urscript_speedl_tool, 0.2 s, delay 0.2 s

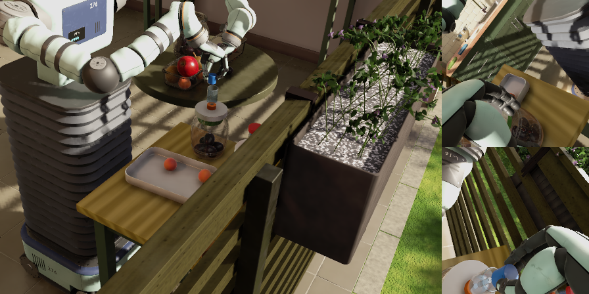R 29 658 1300, 0 100 1, 100 0 2, 16, tips 13 22 104, 18 50 105, 3 51 105. L 33 734 1435, 0 100 0, 69 0 73, 50, tips 12 -8 105, 18 -70 105, 4 -71 106. Base. Camera 939, 4 58 82, 100 -8 0

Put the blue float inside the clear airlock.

speedl(in_tool([-0.002, 0.012, 0.057, -0.10, -0.06, 0.00]), a=5) # right
rq_move(250) # right
set_thumb([0.000, 0.000, 0.000]) # right
set_index([0.000, 0.000, 0.000]) # right
set_middle([0.000, 0.000, 0.000]) # right
speedl(in_tool([0.000, 0.000, 0.000, 0.00, 0.00, 0.00]), a=5) # left
rq_move(97) # left
set_thumb([0.000, 0.000, 0.000]) # left
set_index([0.000, 0.000, 0.000]) # left
set_middle([0.000, 0.000, 0.000]) # left
set_base([0.000, 0.000, 0.00])
